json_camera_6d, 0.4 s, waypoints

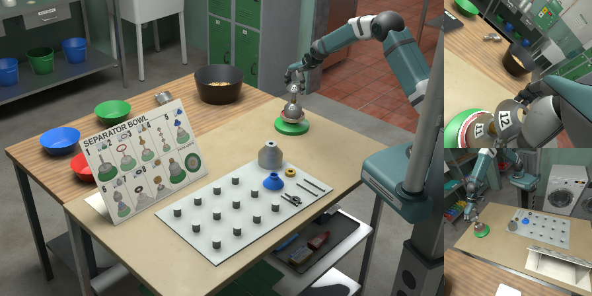R 301 -248 2124, 2 82 57, -52 -48 71, 69, tips 15 5 124, 24 89 125, 6 89 125. Base. Camera 1158, 0 -83 -55
{"arm": {"position": [0.301, -0.248, 2.124], "rotation": [-0.856, 0.311, -0.412, -0.516, -0.483, 0.707], "gripper": 0.069, "thumb": [0.015, 0.005, 0.124], "index": [0.024, 0.089, 0.125], "middle": [0.006, 0.089, 0.125]}, "base": [0.000, 0.000, 0.000]}

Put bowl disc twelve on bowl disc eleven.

{"arm": {"position": [0.301, -0.207, 2.150], "rotation": [-0.861, 0.304, -0.408, -0.508, -0.478, 0.716], "gripper": 0.054, "thumb": [0.015, 0.011, 0.124], "index": [0.023, 0.087, 0.126], "middle": [0.006, 0.085, 0.125]}, "base": [0.000, 0.000, 0.000]}
